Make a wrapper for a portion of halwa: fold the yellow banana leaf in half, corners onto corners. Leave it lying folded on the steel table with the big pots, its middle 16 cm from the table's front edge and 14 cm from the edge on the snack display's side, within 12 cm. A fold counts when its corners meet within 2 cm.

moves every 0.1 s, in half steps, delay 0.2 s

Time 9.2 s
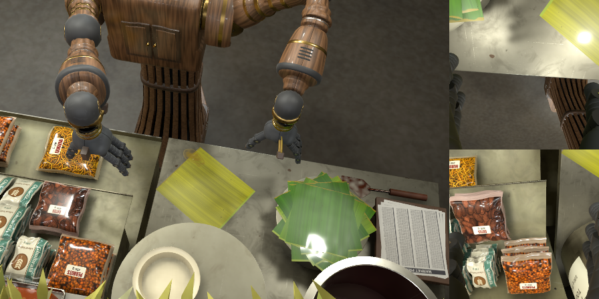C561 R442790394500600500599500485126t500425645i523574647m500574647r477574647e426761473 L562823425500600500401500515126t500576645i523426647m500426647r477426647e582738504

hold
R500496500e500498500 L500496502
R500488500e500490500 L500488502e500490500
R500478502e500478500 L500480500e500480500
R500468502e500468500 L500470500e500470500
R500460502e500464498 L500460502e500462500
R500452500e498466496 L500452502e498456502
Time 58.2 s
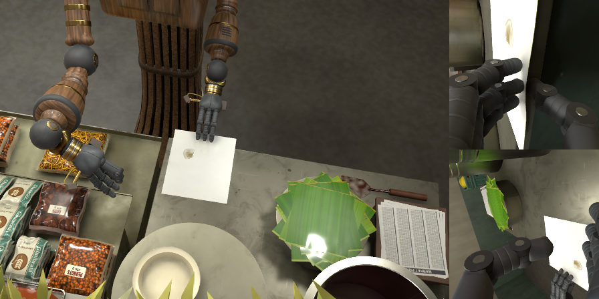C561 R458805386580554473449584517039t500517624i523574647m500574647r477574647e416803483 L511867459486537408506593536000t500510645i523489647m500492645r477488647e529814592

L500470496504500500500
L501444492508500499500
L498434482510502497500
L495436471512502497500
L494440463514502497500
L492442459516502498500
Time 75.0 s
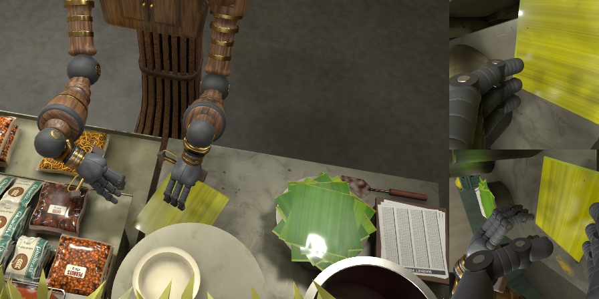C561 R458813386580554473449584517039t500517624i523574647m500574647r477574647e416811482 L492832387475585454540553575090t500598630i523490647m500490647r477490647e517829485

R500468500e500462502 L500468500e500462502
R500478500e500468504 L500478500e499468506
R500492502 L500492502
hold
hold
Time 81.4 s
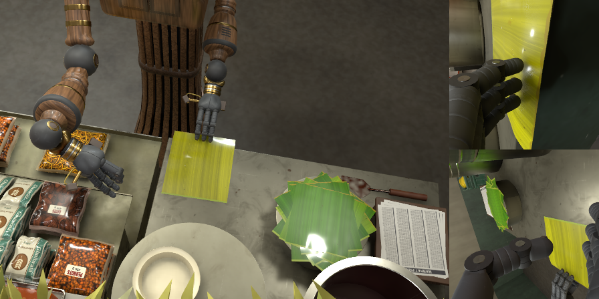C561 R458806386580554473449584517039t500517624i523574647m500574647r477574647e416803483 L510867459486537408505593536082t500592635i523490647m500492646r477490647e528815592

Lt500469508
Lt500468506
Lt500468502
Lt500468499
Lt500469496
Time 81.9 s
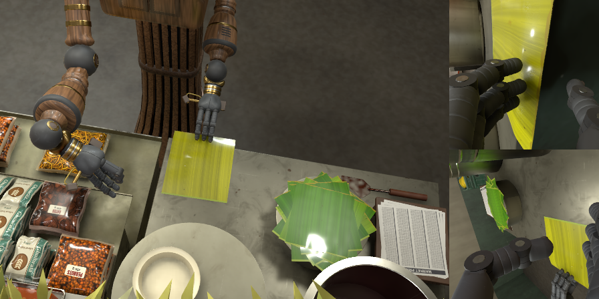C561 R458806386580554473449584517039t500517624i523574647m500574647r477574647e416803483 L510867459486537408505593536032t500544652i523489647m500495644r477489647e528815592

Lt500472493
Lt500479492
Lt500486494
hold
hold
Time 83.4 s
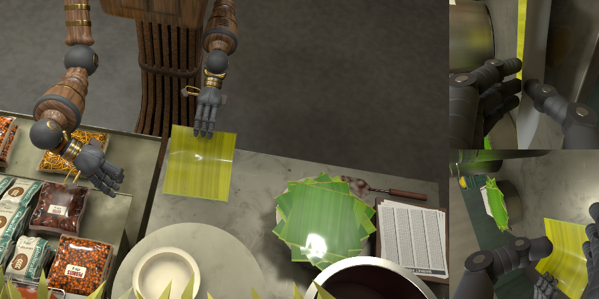C561 R458806386580554473449584517039t500517624i523574647m500574647r477574647e416803483 L509843448484550415510586549000t500509644i523489647m500492646r477489647e527820584

L492448457523504496500
L493450455523506494500
L491452453523506494500
L491454453521506496500
L491456451521506496500
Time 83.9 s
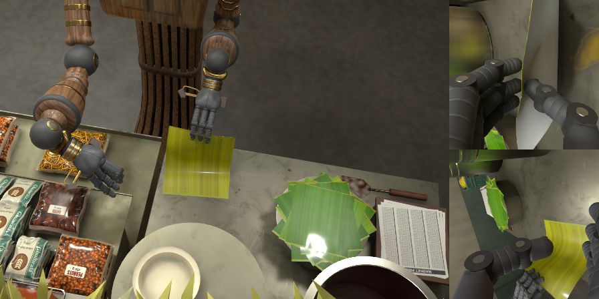C561 R458806386580554473449584517039t500517624i523574647m500574647r477574647e416803483 L507830437483565426516576564000t500509644i523489647m500492646r477489647e526833554

L491458449519506494500
L489460449519506494500
L486462446519506496500
L486462444517506496500
L488466444515506496500
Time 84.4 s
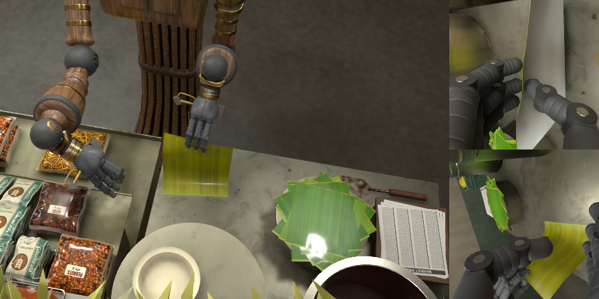C561 R458806386580554473449584517039t500517624i523574647m500574647r477574647e416803483 L504819423483578440523562575000t500509644i523489647m500492646r477489647e522834517

L486468444513506495500
L484470442512506497500
L484474446510506497500
L490478465
L496480483
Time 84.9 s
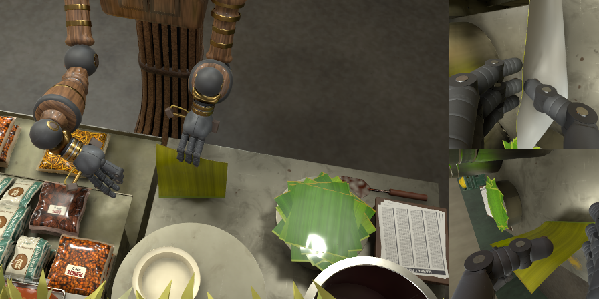C561 R458806386580554473449584517039t500517624i523574647m500574647r477574647e416803483 L499811407483586452530551581000t500509644i523489647m500492646r477489647e517825492

L499482494
L498486498498500502500
L498492498
hold
L498500496
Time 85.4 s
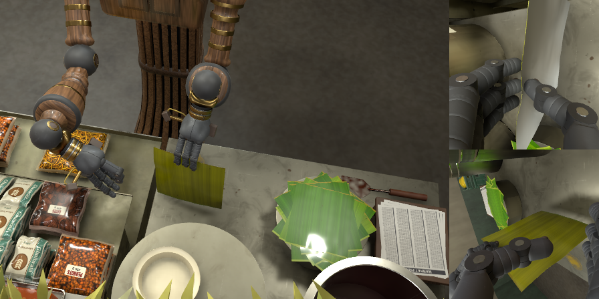C561 R458806386580554473449584517039t500517624i523574647m500574647r477574647e416803483 L498807404482586451530552580000t500509644i523489647m500492646r477489647e516822488

L498502496
L497506494502500498500
L497510492504500498500
L495510487506500499500
L494510481506500497500
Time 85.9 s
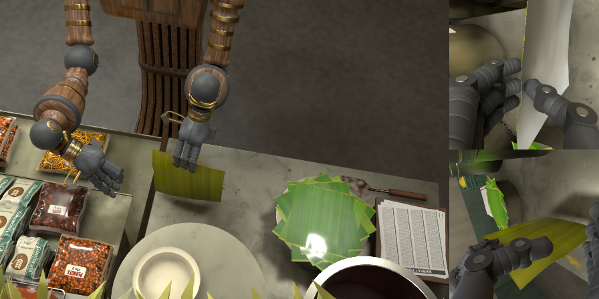C561 R458806386580554473449584517039t500517624i523574647m500574647r477574647e416803483 L498809402483587453530550581000t500509644i523489647m500492646r477489647e515822487

L491510475506500497500
L489508471506500499500
L489508471504500498500
L489508471504500498500
L489510473
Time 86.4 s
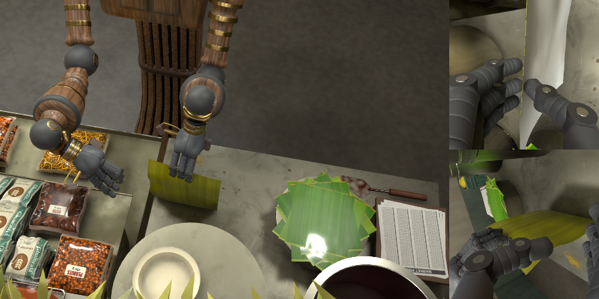C561 R458806386580554473449584517039t500517624i523574647m500574647r477574647e416803483 L495812395485590459531544584000t500509644i523489647m500492646r477489647e512818482

L491512473
L492514477496500500500
L494512481494500501500
L495508489
hold
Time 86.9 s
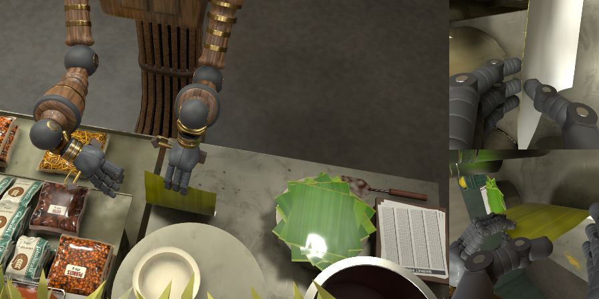C561 R458806386580554473449584517039t500517624i523574647m500574647r477574647e416803483 L493815388485589458531545584000t500509644i523489647m500492646r477489647e511816480

hold
hold
hold
hold
L497512490490496503500
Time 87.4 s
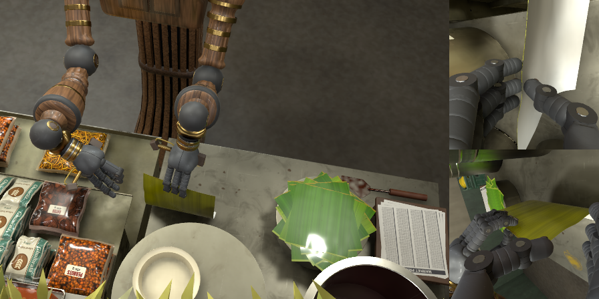C561 R458806386580554473449584517039t500517624i523574647m500574647r477574647e416803483 L492816388485589457531545583000t500509644i523489647m500492646r477489647e511816480

L492526477479494508500
L493532475475494509500
L495530475473494507500
L496528477473496507500
L498528482473496507500
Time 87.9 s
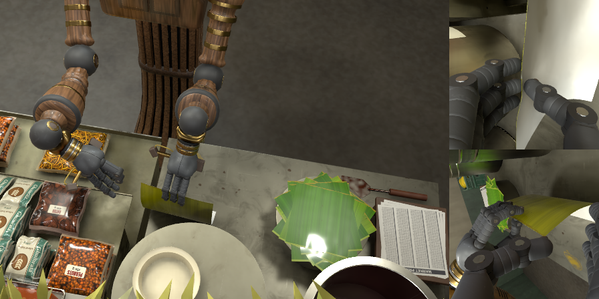C561 R458806386580554473449584517039t500517624i523574647m500574647r477574647e416803483 L491822382482579442524561575000t500509644i523489647m500492646r477489647e511821487

L499530486473494507500
L499530488473494509500
L499530490473496507500
L501532492473496507500
L502534496471496507500
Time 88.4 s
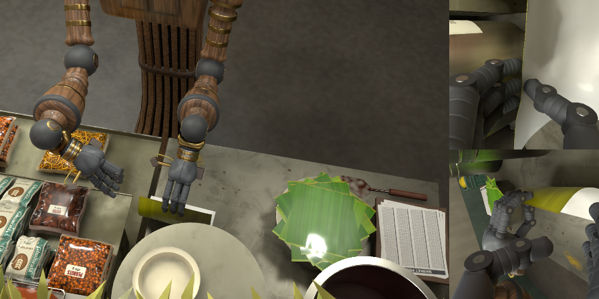C561 R458806386580554473449584517039t500517624i523574647m500574647r477574647e416803483 L490830377480561423516579559000t500509644i523489647m500492646r477489647e513828500

L502534502471498507500
L501534506471500507500
L503536510473500507500
L504538517473500505500
L504538521473500505500
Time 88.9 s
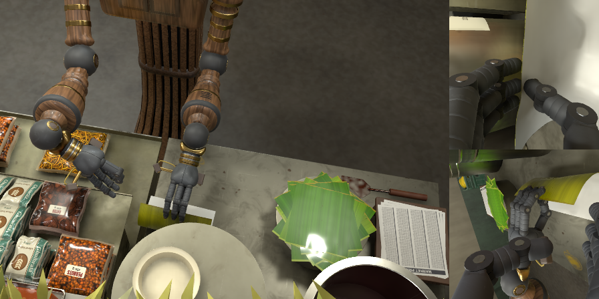C561 R458806386580554473449584517039t500517624i523574647m500574647r477574647e416803483 L491840378477535409509594534000t500509644i523489647m500492646r477489647e516833513

L505536525477500506500
L507534527481500504500
L509532531488500503500
L509528533494500501500
L508524535502500500500
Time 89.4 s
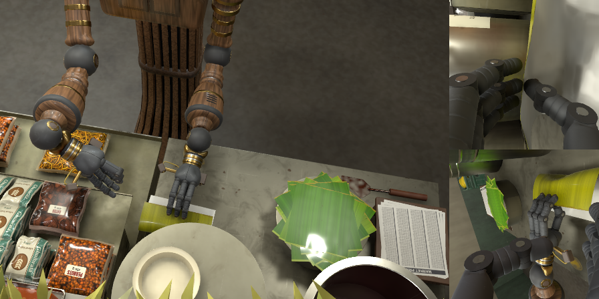C561 R458806386580554473449584517039t500517624i523574647m500574647r477574647e416803483 L493849384476519405505598518000t500509644i523489647m500492646r477489647e519835524

L508516537508500499500
L508510539510500497500
L510508539512500497500
L505504525
L501500508502500498500
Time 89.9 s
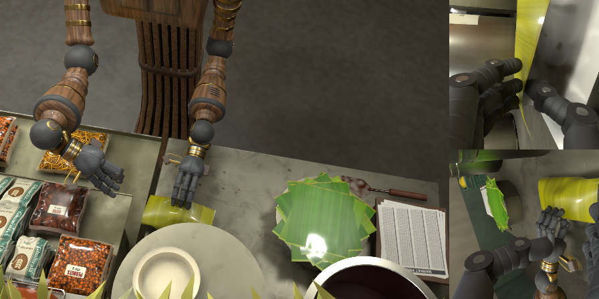C561 R458806386580554473449584517039t500517624i523574647m500574647r477574647e416803483 L495854395477526406506597525000t500509644i523489647m500492646r477489647e521836534

L500500500
hold
hold
hold
hold
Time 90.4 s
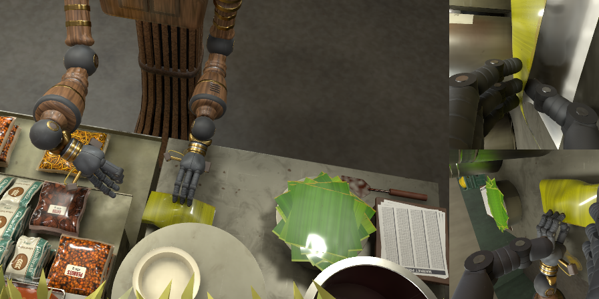C561 R458806386580554473449584517039t500517624i523574647m500574647r477574647e416803483 L495854395477527406507596526000t500509644i523489647m500492646r477489647e521836535

hold
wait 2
L500498500
Re500506498 Le498508500
Re500510496 Le498516500
R500496500e501514494 Le498522500
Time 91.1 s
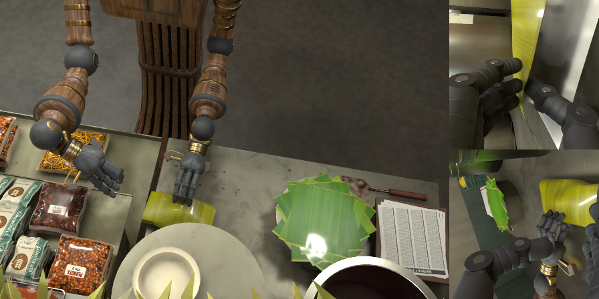C561 R458806386580554473449584517039t500517624i523574647m500574647r477574647e416803482 L495854395477527406507596526000t500509644i523489647m500492646r477489647e521836535

R500496500e501516492 Le498524500
Re499518492 Le498528500
Re499520490 L500496502e496532500
Re499522490 Le496536498
Re499524488 Le496538496
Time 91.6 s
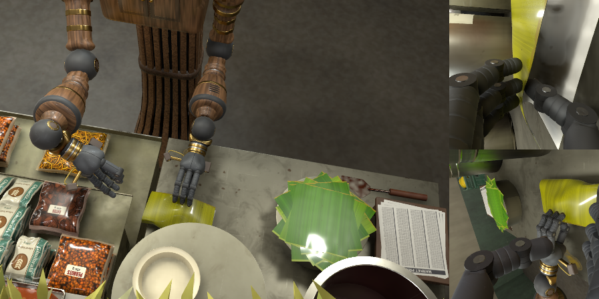C561 R458806386580554473449584517039t500517624i523574647m500574647r477574647e416808480 L495854395477527406507596526000t500509644i523489647m500492646r477489647e521844535

Re499524488 Le497540494
Re499522488 Le495540493
Re499522488 Le495540491
Re499522488 Le495540489
Re497522488 L500498500e495540489
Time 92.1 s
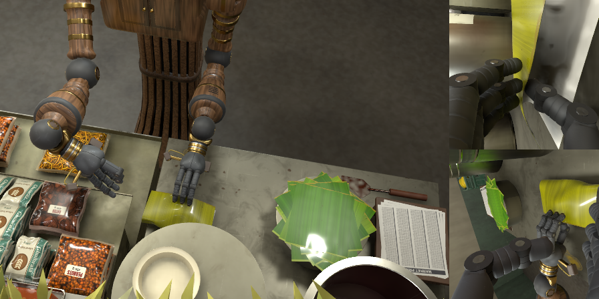C561 R458806386580554473449584517039t500517624i523574647m500574647r477574647e416815477 L495854395477527406507596526000t500509644i523489647m500492646r477489647e520855533

Re497520488 Le495540489
Re497520488 Le495540487
Re497518488 L500500500e495538487
Re499516490 Le495532487
Re499514492 Le497526490
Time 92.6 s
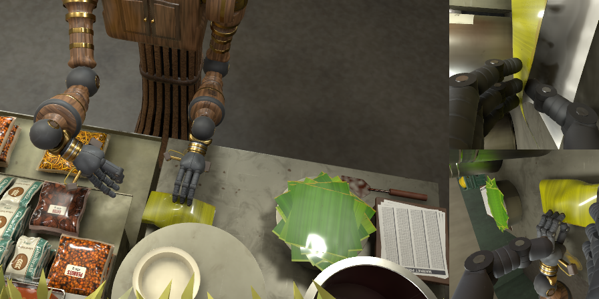C561 R458806386580554473449584517039t500517624i523574647m500574647r477574647e415820474 L495854395477527406507596526000t500509644i523489647m500492646r477489647e519866531

R500500502e499510494 Le497520492
Re498508496 Le497516494
R500502500
L500502500
hold
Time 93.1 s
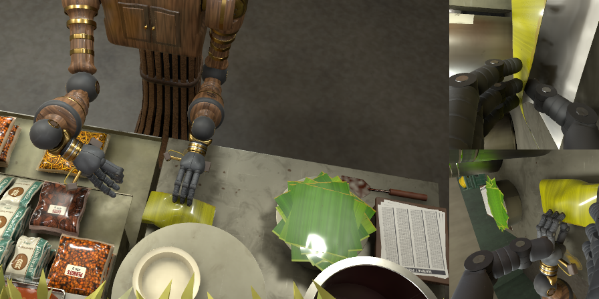C561 R458806386580554473449584517039t500517624i523574647m500574647r477574647e415823472 L495854395477527406507596526000t500509644i523489647m500492646r477489647e518871529

hold
hold
hold
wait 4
R531510489503500492500
R563522478503502486500
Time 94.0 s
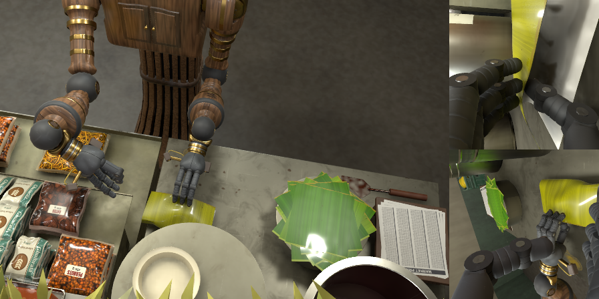C561 R458806386580554473449584517039t500517624i523574647m500574647r477574647e415823472 L495854395477527406507596526000t500509644i523489647m500492646r477489647e518871529

R573530474504502484500
R571536473506502485500
R567540475506502483500
R561544476504504482500
R557550478504504482500
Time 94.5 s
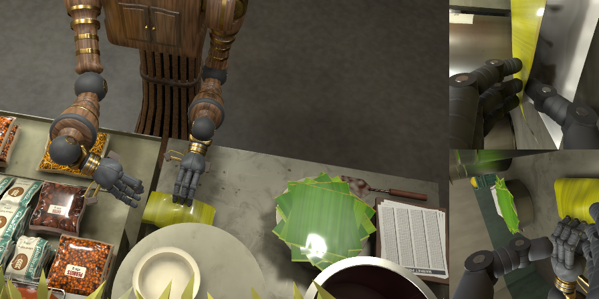C561 R474813380586544475460589521039t500517624i523574647m500574647r477574647e423822473 L495854395477527406507596526000t500509644i523489647m500492646r477489647e518871529

R552558479504504482500
R546564481502504484500
R536566484501504488500
R519552492501502494500 L498500500504500500500
R504536498 L498502500506498499500
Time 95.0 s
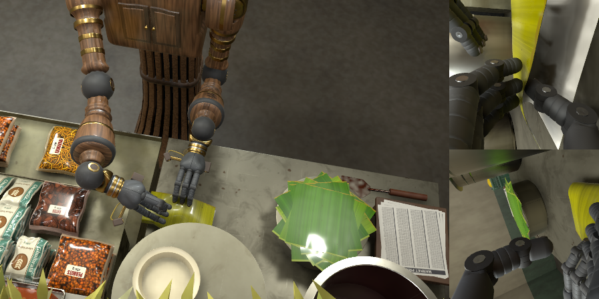C561 R490831373592530473477594525039t500517624i523574647m500574647r477574647e427822474 L495854395477527406507596526000t500509644i523489647m500492646r477489647e518871529

R498528500 L498504498508498499500
R498526502 L500506496510498499500
R500524502 L500508496512498497500
R500526500 L498508496514498497500
R500524500 L498506496512498497500
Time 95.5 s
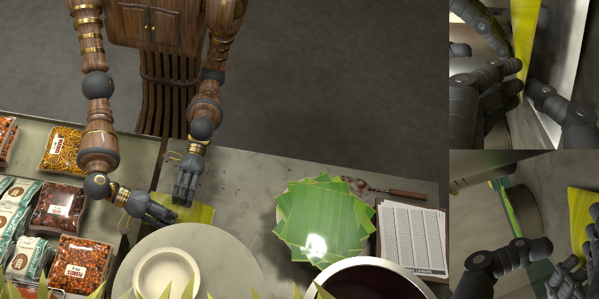C561 R490838373592529473477594525039t500517624i523574647m500574647r477574647e426823474 L495856395479534408508594533000t500509644i523489647m500492646r477489647e516870525

R500520500 L498506496510498497500
R500518502 L498506496510500499500
R500516500 L498504496508500499500
R500514500
R500510500 L500502500502500498500
